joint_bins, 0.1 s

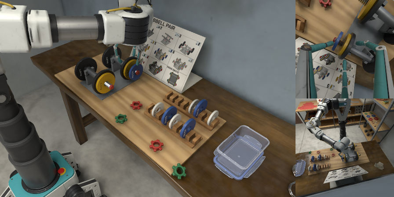R joints 82 29 -90 75 -97 83 137, 597 -87 150, 0 0 -100, 1 100 0, 86, tips 0 -49 199, 43 25 200, -43 24 199. Torso joints 405. Base. Camera -70 -882 797, 53 53 -66, 71 -71 0

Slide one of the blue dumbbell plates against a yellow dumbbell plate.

126 126 128 126 127 126 128 125 128 128 128 128 128 128 128 128 128 128 128 128 128
